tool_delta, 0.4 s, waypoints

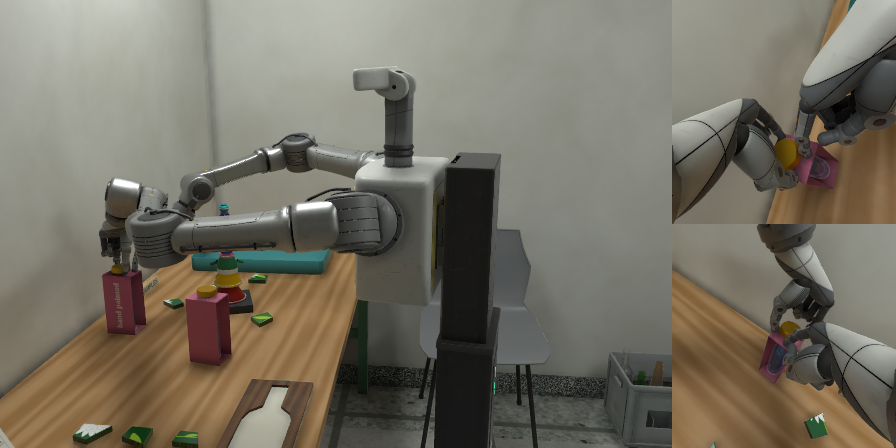R -472 544 1623, 7 96 -28, -99 4 -10, 0, tips 27 85 102, 30 119 131, 5 44 70, -11 40 64. L -571 533 1598, 1 100 -7, 60 -6 -79, 34, tips 13 -16 134, 17 -85 135, 7 -46 75, -11 -43 67. Base. Camera 1494, 0 26 97, 100 1 0

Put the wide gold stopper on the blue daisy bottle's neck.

R500500501501500500500t500500500i500499501m500500499r500500500 L499500496500500500501t500500500i500499500m500499505r500500503 B500500500
